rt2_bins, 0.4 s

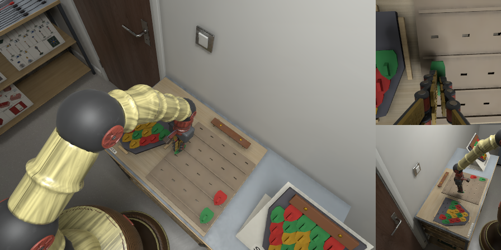R 558 36 96, -12 -2 -99, 1 -100 1, 3. Base. Camera 284 -223 1042, 36 29 -89, 65 -76 2

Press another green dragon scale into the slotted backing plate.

0 145 204 128 128 128 128 255 128 128 128
